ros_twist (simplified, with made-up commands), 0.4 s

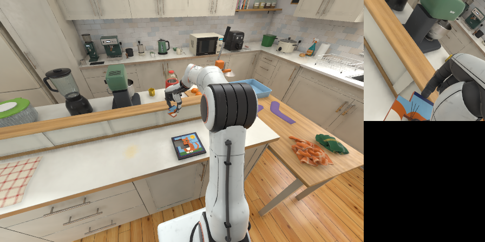R 735 -35 219, 3 0 -100, 88 47 2, 30, tips 21 30 176, 22 100 178, 9 64 89, -14 60 80, -31 60 72. Base. Head -17 41. Camera 22 131 742, 72 -22 -66, -30 -95 0

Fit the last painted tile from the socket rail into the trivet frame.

twist: {linear: {x: -0.094, y: 0.006, z: -0.078}, angular: {x: -0.02, y: 0.00, z: 0.68}}
gripper: {position: 0.015}
thumb: {thumb_x: 0.000, thumb_y: 0.000, thumb_z: 0.000}
index: {index_x: 0.000, index_y: 0.000, index_z: 0.000}
middle: {middle_x: 0.000, middle_y: 0.000, middle_z: 0.000}
ring: {ring_x: 0.000, ring_y: 0.000, ring_z: 0.000}
little: {little_x: 0.000, little_y: 0.000, little_z: 0.000}
cmd_vel: {linear: {x: 0.000, y: 0.000}, angular: {z: 0.000}}
head: {pan: 0.00, tilt: 0.00}
